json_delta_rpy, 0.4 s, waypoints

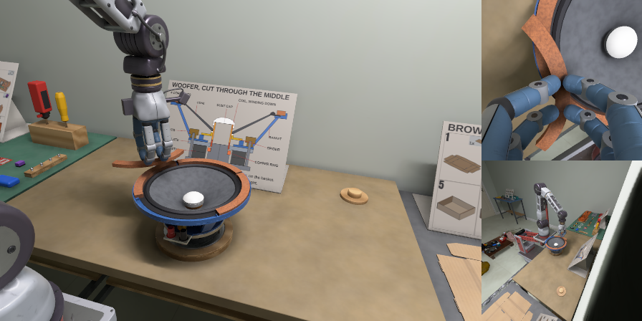R 661 -73 182, 0 -1 -100, -65 -76 1, 2, tips 19 -8 146, 18 9 146, -18 9 146, -18 -11 146. Base. Camera 108 -412 488, 87 21 -45, 26 -96 5

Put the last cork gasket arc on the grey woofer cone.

{"arm": {"position": {"x": -71.2, "y": -56.1, "z": -1.0}, "rotation": {"roll": -1.2, "pitch": 0.7, "yaw": -23.6}, "grip": 0.00, "thumb": {"thumb_x": 0.1, "thumb_y": 7.4, "thumb_z": -3.3}, "index": {"index_x": 0.0, "index_y": -11.5, "index_z": -5.7}, "middle": {"middle_x": 0.0, "middle_y": -12.3, "middle_z": -5.3}, "ring": {"ring_x": 0.0, "ring_y": 12.3, "ring_z": -5.2}}, "base": {"forward": 0.1, "left": 0.2, "turn_left": 0.0}}
